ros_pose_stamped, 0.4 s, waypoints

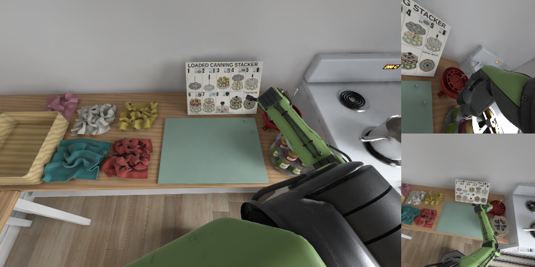R 445 -540 249, -8 -15 -98, 42 -90 10, 34, tips 15 21 124, 24 70 125, 6 70 125, -10 42 56. Base. Head -25 57. Camera 115 -29 886, 49 -23 -84, -42 -91 0
pose: {position: {x: 0.4451, y: -0.5404, z: 0.2488}, orientation: {x: 0.974, y: 0.211, z: -0.057, w: 0.066}}
gripper: {position: 0.0340}
thumb: {thumb_x: 0.0153, thumb_y: 0.0213, thumb_z: 0.1242}
index: {index_x: 0.0241, index_y: 0.0703, index_z: 0.1253}
middle: {middle_x: 0.0065, middle_y: 0.0702, middle_z: 0.1253}
ring: {ring_x: -0.0100, ring_y: 0.0425, ring_z: 0.0559}
base: {forward: 0.0000, left: 0.0000, turn_left: 0.000}
head: {pan: -0.436, tilt: 0.996}

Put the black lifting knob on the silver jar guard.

pose: {position: {x: 0.4434, y: -0.5420, z: 0.2486}, orientation: {x: 0.975, y: 0.206, z: -0.057, w: 0.065}}
gripper: {position: 0.0190}
thumb: {thumb_x: 0.0161, thumb_y: 0.0383, thumb_z: 0.1202}
index: {index_x: 0.0228, index_y: 0.0610, index_z: 0.1233}
middle: {middle_x: 0.0063, middle_y: 0.0618, middle_z: 0.1229}
base: {forward: 0.0000, left: 0.0000, turn_left: -0.166}
